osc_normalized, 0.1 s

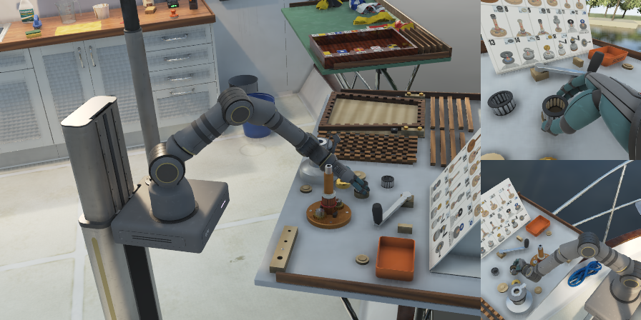R 593 262 36, 54 39 -75, 59 -81 0, 48, tips 13 9 105, 18 69 105, 3 69 105. Base. Camera 727 -1302 1003, -28 83 -48, 96 28 -8

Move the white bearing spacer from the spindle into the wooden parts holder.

[-0.057, -0.039, 0.069, 0.000, 0.000, 0.000, -0.28, 0.000, 0.000, 0.000, 0.000, 0.000, 0.000, 0.000, 0.000, 0.000, 0.000, 0.000, 0.000]
